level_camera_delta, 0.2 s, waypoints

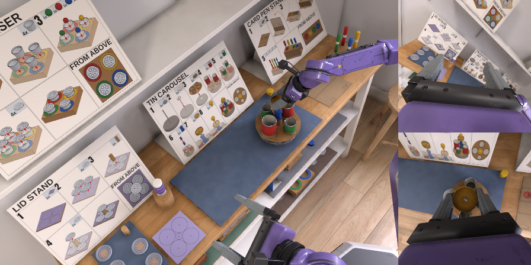R 144 984 877, -52 82 25, 44 0 90, 57. L -36 695 296, -72 26 65, 51 -44 74, 94. Camera 1173, -12 79 61, 99 15 0

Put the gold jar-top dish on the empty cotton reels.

R501506500500500500489 L500500500500500500500
